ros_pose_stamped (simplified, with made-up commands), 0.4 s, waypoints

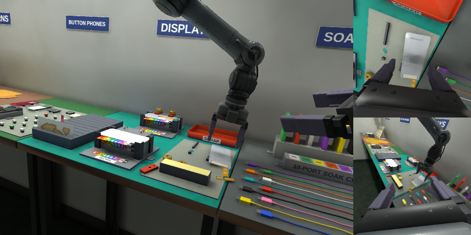R 173 -89 250, 69 68 -26, 72 -58 38, 94. L 466 57 67, 1 12 -99, 7 -99 -12, 85. Base. Camera -270 28 316, 93 26 -25, 29 -95 10
right_pose: {position: {x: 0.1731, y: -0.0891, z: 0.2502}, orientation: {x: -0.659, y: -0.444, z: -0.596, w: 0.113}}
right_gripper: {position: 0.0940}
left_pose: {position: {x: 0.4663, y: 0.0569, z: 0.0668}, orientation: {x: -0.997, y: -0.034, z: -0.007, w: 0.062}}
left_gripper: {position: 0.0850}
base: {forward: 0.0000, left: 0.0000, turn_left: 0.000}

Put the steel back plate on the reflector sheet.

right_pose: {position: {x: 0.1730, y: -0.0889, z: 0.2504}, orientation: {x: -0.659, y: -0.444, z: -0.597, w: 0.113}}
left_pose: {position: {x: 0.4667, y: 0.0577, z: 0.0209}, orientation: {x: -0.997, y: -0.040, z: -0.013, w: 0.070}}
